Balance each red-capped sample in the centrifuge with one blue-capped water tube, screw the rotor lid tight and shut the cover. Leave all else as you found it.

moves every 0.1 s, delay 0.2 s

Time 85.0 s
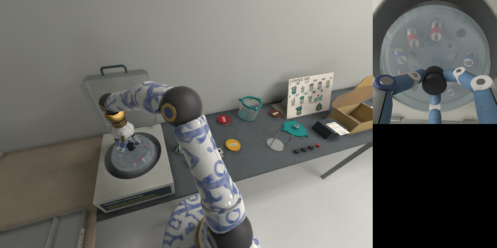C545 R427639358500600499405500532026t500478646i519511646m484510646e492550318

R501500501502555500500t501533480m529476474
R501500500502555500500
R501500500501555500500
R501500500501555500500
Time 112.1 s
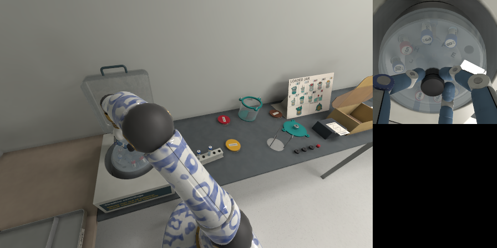C545 R427641358499600500598500521028t500475646i519505646m506520638e477548301

Rt500499501i506507501m467499506
R500500499500493499500t500503500i501503501m482495503
R500500500499473499500m498495501
R500499500499453500500t500501500m505495501
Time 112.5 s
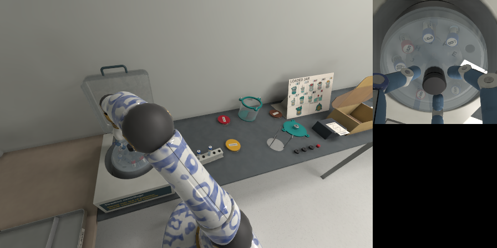C545 R427640358500600500597500522049t500468647i527515646m471521646e477548301

R501499500499445500500m506497500
R501499500499450500500t500503500i497498500m502499500
R500500500500470500500t500505500i496498500m505497500
R500501500500489500500i496498500
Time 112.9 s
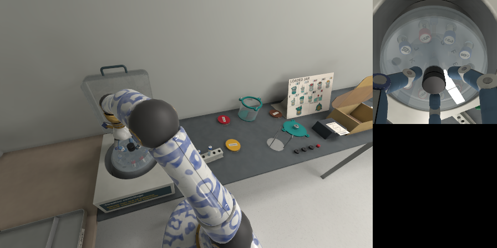C545 R427640358500600500565500576044t500470647i526515646m473515647e479548303

Rt500505500i496498500m505497500
Rt500505500i496498500m505497500
Rt500499500i496497500m505497500
Rt500499500i496497500m505497500
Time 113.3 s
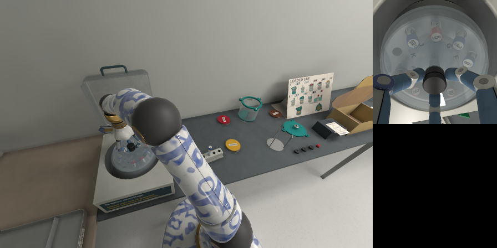C545 R427640358500600500550500586034t500475647i521513646m478513647e480547305

R500500501500506500500t500503499i498499499m503499499
R500500500500522500500t500515495i486493493m514492493
R500501500501537500500t500526488i473486483m526485483
R500501500501545500500t500533480i463481470m536477469
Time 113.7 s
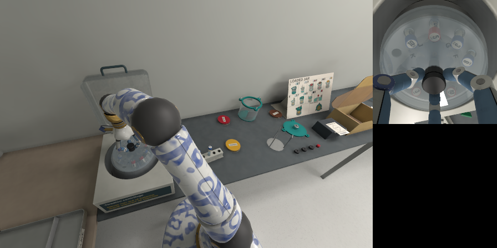C545 R427640358500600500556500583030t500475647i520510647m480511647e480548305

R500500501501541500500t500531481i461484470m533475471
R500499502500525500500i458488471m528472473
Rt500529483i455493471m523468474
Ri454495471m521466474
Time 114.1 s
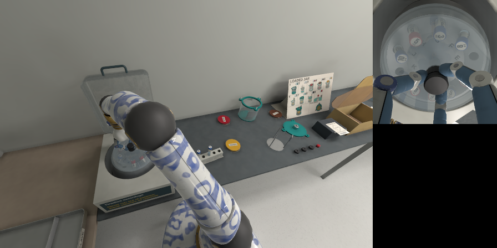C545 R427641357500600500591500541026t500480645i525501645m491518644e478548302

R500498504501502500500t501528483i453497471m521465473
Rt501528483m521464473
Rt501529483i452498471m520463473
Rt501520490i463494479m519474481
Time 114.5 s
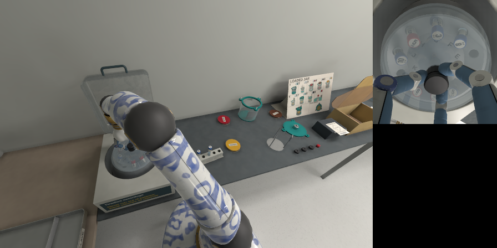C545 R427641357500600500592500538027t500480645i525501645m492518644e478548302

Rt500505498i491499498m504494498
Rt500499500i500500501m500501500
Rt500499500i501501500m499501500
R499499504t500499499m498501499
Rt500499499i502502499m498500499
Rt500495500i503506501m491501500
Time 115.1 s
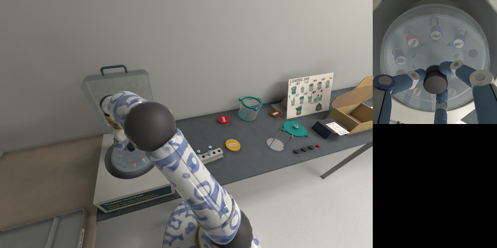C545 R427641358500600500593500537031t500477646i526501646m490519645e478548302

Rt500493500i501509501m489502501
Rt500493501i499510501m486497501
Rt500498501i498508501m492496501
R500497500t500499501i500506501m494496501
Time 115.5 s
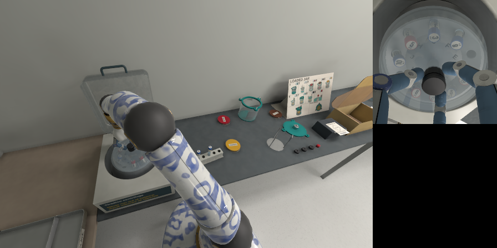C545 R427641358500600500593500537039t500472646i528506646m483520645e478548302

R500487500i501504500
R500476500501499499500t500503500i498501500m502497500
R500468499503495498500t500504499i494497498m504497499
R500465498506491497500t500501500i499500500m500499500
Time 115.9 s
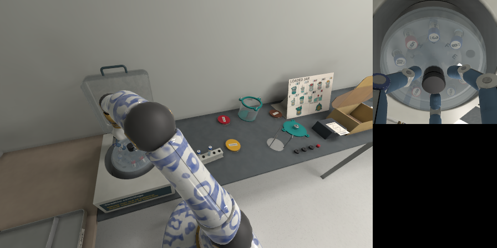C545 R427638358500600500593500537046t500469647i527515647m473516646e478547301

R500466497509488495500t500503499i497498499m503498499
R500468498511486494500t500508498i491495497m510495497
R499469498511485494500t500501500i500500501m501500500
R500470497511485494500t500498501m498501501
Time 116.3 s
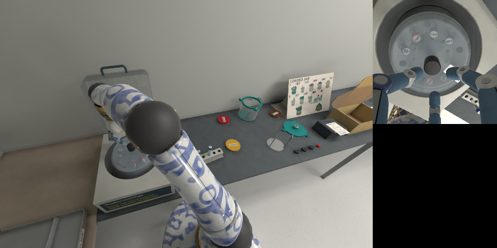C545 R427625358503600509588493546040t500472646i524514646m475514646e481544296

R500470497511485494500i505503502
R500470497511486494500
R500470498511486494500
R500470498511485494500
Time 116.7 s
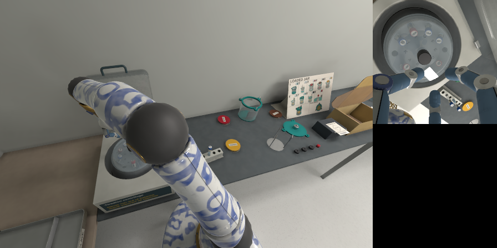C545 R427612357508596526575477562037t500473646i523513647m477513646e484539290

R500470499511485494500
R499470501511486495500
R499471503511486495500
R498472505511485494500
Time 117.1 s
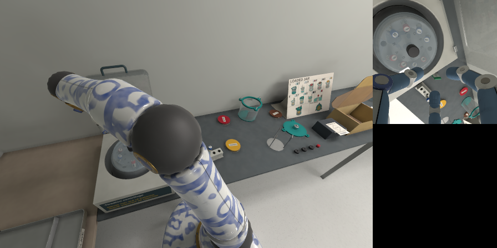C545 R427599357508590543558461571039t500473647i524514647m476514646e489536284

R497472507511485494500
R496473510511486494500
R495474514511486494500
R494474518511486494500
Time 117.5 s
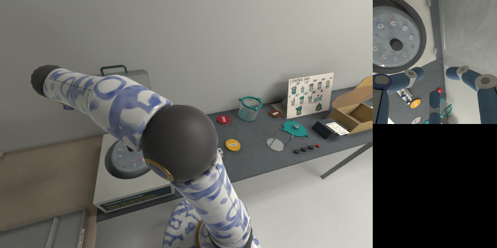C545 R427587359504582558539446574039t500473647i524514647m476514646e493534281

R492475524511485495500
R490476530511485495500
R487478537511486495500
R485480543511487495500
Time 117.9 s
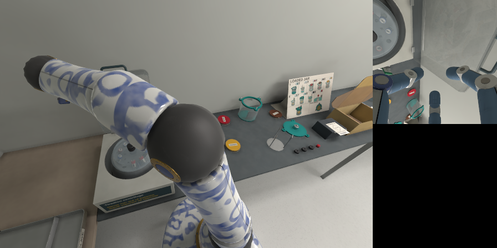C545 R424576367497572570519432571039t500473647i524514647m476514646e495533281

R484483548511487495500
R484485549510487496500
R484486548509488497500
R485488544508490497500
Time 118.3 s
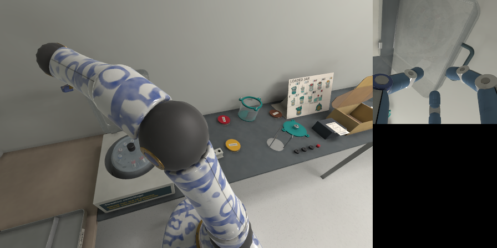C545 R418567384488561578500421562039t500473647i524514647m476514646e490536287

R488491534506492497500
R493494523505494498500
R497496511
hold
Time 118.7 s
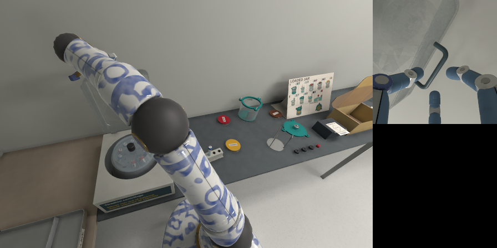C545 R411562402480554582488416552039t500473647i524514647m476514646e484542297

hold
hold
R503504506
R506508512t500502500i498499500m502499500
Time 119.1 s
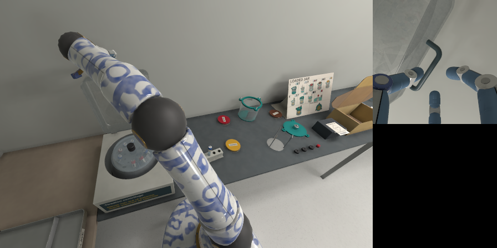C545 R411561405478552583486414550039t500473647i524514647m476514646e483543299

R505510515t500503499i495497498m504498499
R502510515t500501500i499499500m501500500
R498509514t500503499i496497499m504498499
R498508512t500500501i501501501m499500501
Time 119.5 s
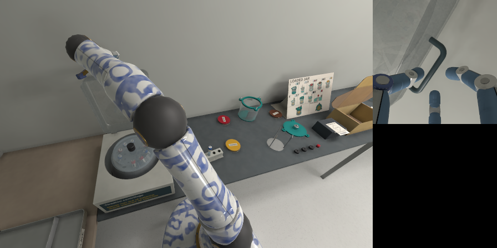C545 R412564409477551583486414550036t500474646i522513646m477513646e483544301

R499505507
Rm498501501
R500500500t500499500
Rt500504500i498498500m503499500
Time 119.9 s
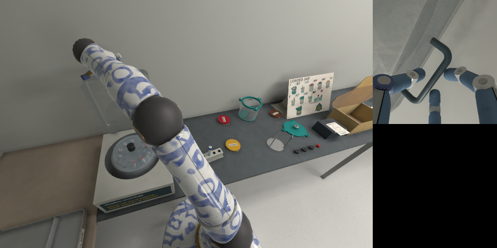C545 R412567414478552583486414550033t500475647i521512646m478512646e481547304

Rt500506500i496497500m505498500
hold
Rt500506500i495498500m505497500
Rt500506500i495498500m504497500
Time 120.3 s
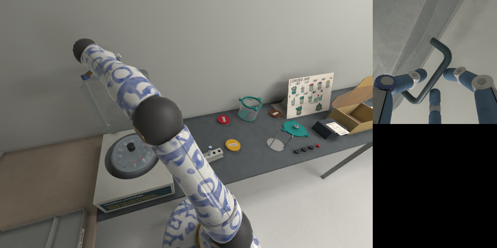C545 R411567414477551583486414550028t500479647i519511647m481511647e481547304

Rt500506500i495498500m504497500
Rt500506500i495497500m505497500
R500499500t500500499i495497500m505497500
Ri495497500m505497500
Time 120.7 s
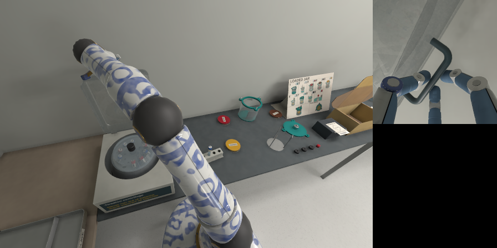C545 R411567414477551583486414550017t500484647i514509647m485508647e481547304

Ri495496499m505497499
Ri494496499m506497499
Ri494496499m501499499
Ri494496499
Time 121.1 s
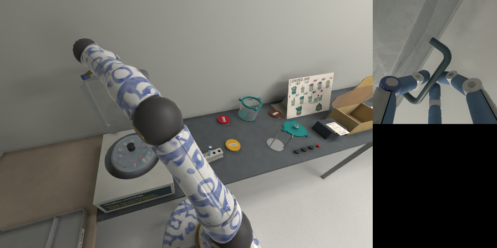C545 R411567414477551583486414550011t500483647i510506647m490506647e481547304

Rt500504498i495496497m505496497
Rt500511495i488492491m514491492
Rt500517492i481488485m521487486
R501499497t500518491i480487484m521487485
R503497488498500500500
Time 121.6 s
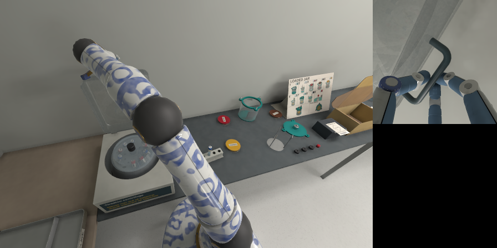C545 R411567414477551583486414549007t500484646i507505647m492505646e481547304

R507495477497500499500i480488485
R510493464495500499500
R513494455494500499500
R514496451493500498500
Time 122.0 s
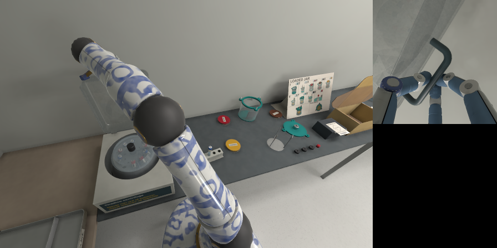C545 R412567410478553582486415551003t500486646i506505646m494504646e483544301

R514499450492500498500
R514503451492501498500
R514506451492501498500
R514509451492500498500i481489486
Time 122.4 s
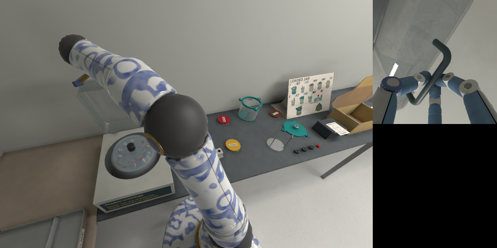C545 R418566391479560577484420558002t500485646i505504645m494503645e492536290

R514512452492500498500
R514515453492500498500
R513517455492500497500
R513520456492500497500
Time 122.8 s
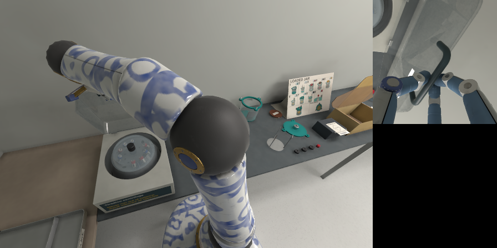C545 R423570370480568570482427566002t500484647i505502645m495502645e503531281

R512523456492501498500
R512526457492501498500
R512527459492500498500
R511530461492500498500
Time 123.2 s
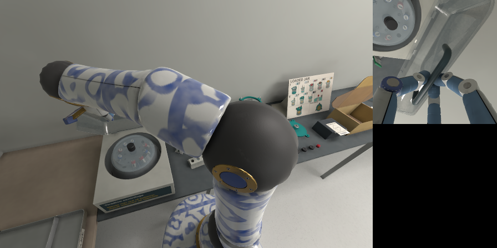C545 R429579352483575563480434573001t500484647i505501645m495501644e512529276

R510532463492500498500
R510534464492500498500
R510536466492500498500
R509538468491500498500
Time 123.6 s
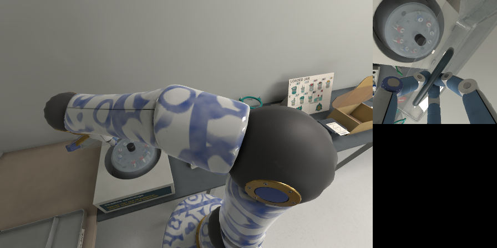C545 R433593337485582556478442579001t500485647i505501645m495501644e517528273

R508539471492500498500
R507538474492500498500
R506537477493500498500
R505533481493500498500
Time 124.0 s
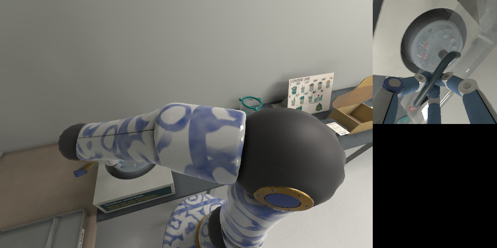C545 R436610325487587547477451584000t500487646i505501645m495501644e518528272

R505530484494500498500t500514491i480490486m519490487
R504526487495500499500
R504524488495500499500
R503521490496500499500t500513492
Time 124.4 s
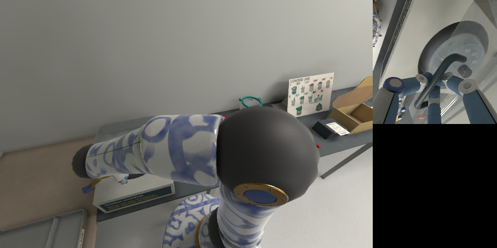C545 R438625318490591540476459588000t500489645i505501645m495502644e513528273

R502519492496499499500
R502516493497499500500
R502514494497500500500
R502509495
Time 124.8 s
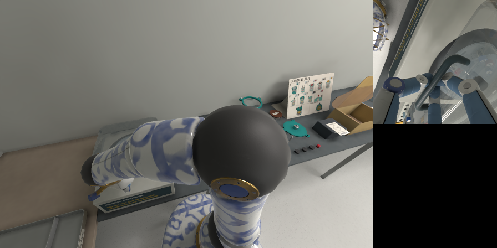C545 R439635316491593535475463590000t500490645i505502645m495502645e508529275

hold
hold
hold
Rt500510494i483491488m517491489
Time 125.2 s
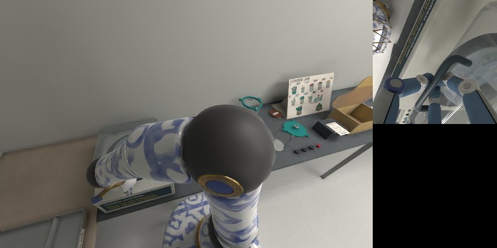C545 R439639315491594533475466591000t500490645i505502645m495502645e506530275

Rt500502498i494497495m505497496
Rt500493501i508505500m492505501
Rt500490502i512508501m487507502
Rt500489502m487506502
Rt500494501i510504501m489504501
Rt500498500i505502501
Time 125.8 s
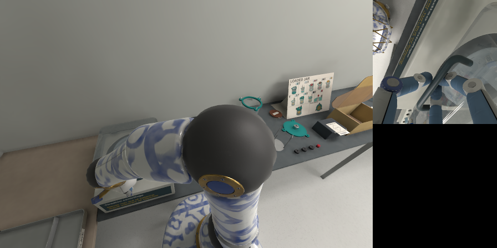C545 R439639314491594533475466591010t500485646i510507645m491507645e506530276

Ri502500500m499500500
R500494499t500505500i496498500m504498500
R501484496499500500500m504498500
R500472500495500499500t500505500i496498500m504498500
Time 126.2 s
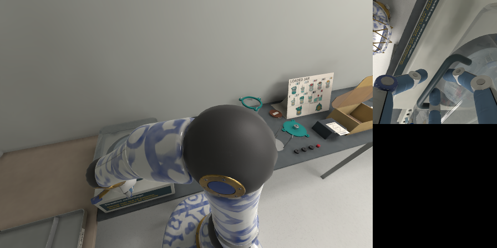C545 R439639314491594533475466591027t500479646i519511646m481511646e506530276

R498464510489500496500t500505500i496498500m504498500
R493467525485500495500t500505500i496498500m504498500
R489479540486500496500t500505500i496497500m504497500
R488494543489500497500t500505500i496497500m504497500
